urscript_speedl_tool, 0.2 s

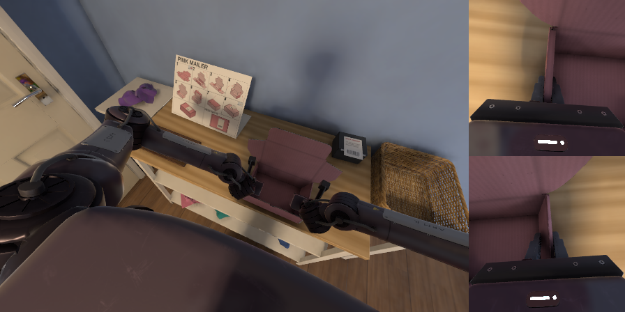R 270 653 246, 24 81 53, 91 0 -42, 21. L 71 675 338, 23 84 50, 91 0 -42, 9. Base. Camera 701, 0 82 57, 100 0 0

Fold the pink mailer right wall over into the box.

speedl(in_tool([-0.012, 0.020, 0.018, -0.01, 0.01, 0.00]), a=5) # right
rq_move(222) # right
speedl(in_tool([-0.001, 0.000, -0.002, 0.00, 0.00, 0.00]), a=5) # left
rq_move(235) # left
set_base([0.000, 0.000, 0.00])
